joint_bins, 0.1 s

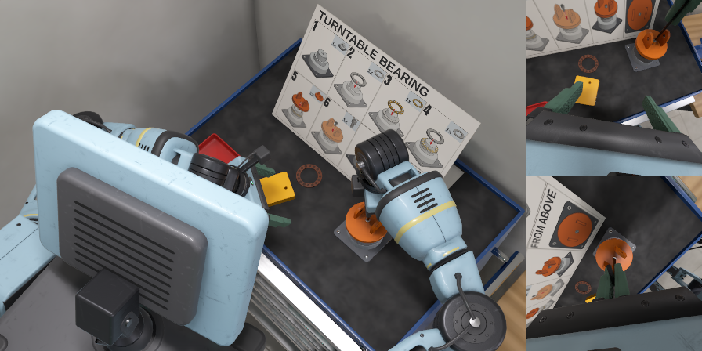R joints 106 34 -90 92 -85 95 114, 488 -171 142, 0 -2 -100, -83 -56 1, 5. L joints 78 29 -69 125 -126 83 45, 416 9 122, 44 -41 -80, -68 -74 0, 106. Torso joints 511. Base. Camera -36 -322 1332, 35 28 -89, 53 -85 -6

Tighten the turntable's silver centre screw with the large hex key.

127 128 130 128 127 129 82 1 128 128 128 128 128 128 128 247 128 128 128 128
